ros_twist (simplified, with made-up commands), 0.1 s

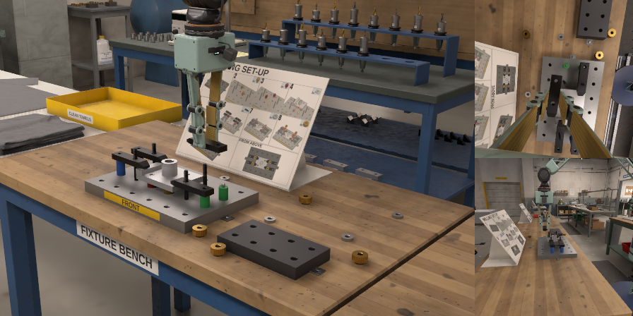R 904 -29 1003, 1 1 -100, -100 5 -1, 27. Camera -124 -1056 1436, 70 63 -32, 67 -74 1

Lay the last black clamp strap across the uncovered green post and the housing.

twist: {linear: {x: -0.091, y: -0.122, z: -0.035}, angular: {x: -0.01, y: 0.03, z: 0.11}}
gripper: {position: 0.000}
